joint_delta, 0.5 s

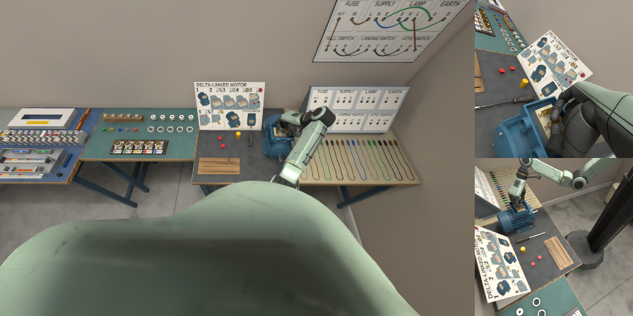R joints 16 30 79 36 -91 -60, 701 -40 191, 4 4 -100, 63 77 5, 0, tips 18 45 129, 28 66 131, 8 53 86, -14 49 78. Torso joints 752. Base. Camera 92 20 914, 46 15 -88, 31 -95 0

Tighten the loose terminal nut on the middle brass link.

R500499500500500500500t506496500i496504500m500500500r500500499 B500500500
